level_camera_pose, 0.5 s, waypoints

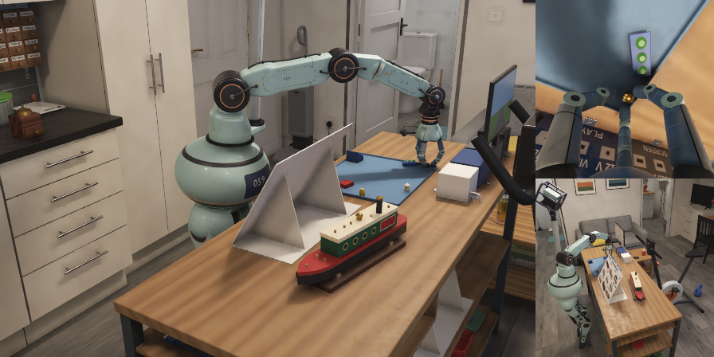R 565 693 1896, 2 100 0, 59 -1 81, 29, tips 0 -23 147, 19 11 147, -19 12 146. Base. Camera 719, -1 37 93, 100 2 0
R641673724502600500559499581029t500500500i500500500m500500500 B500500500

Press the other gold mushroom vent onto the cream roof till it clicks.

R641674724502600500559498581019t500506499i496498500m504497500
